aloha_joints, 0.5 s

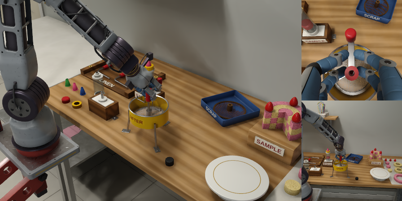R joints 52 1 136 55 34 -7, 646 -257 188, 57 2 -82, 2 -100 -1, 6, tips 18 -11 145, 18 11 145, -18 15 146, -18 -15 146. Torso joints 373. Camera -123 -1047 853, 59 61 -54, 71 -71 -2
[0.903, 0.009, 2.366, 0.960, 0.599, -0.121, 0.05, 0.018, -0.011, 0.145, 0.018, 0.011, 0.145, -0.018, 0.015, 0.146, -0.018, -0.015, 0.146, 0.373]

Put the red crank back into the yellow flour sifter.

[0.902, 0.012, 2.371, 0.971, 0.593, -0.135, 0.00, 0.018, 0.003, 0.138, 0.018, -0.011, 0.134, -0.018, -0.011, 0.133, -0.018, 0.011, 0.133, 0.373]
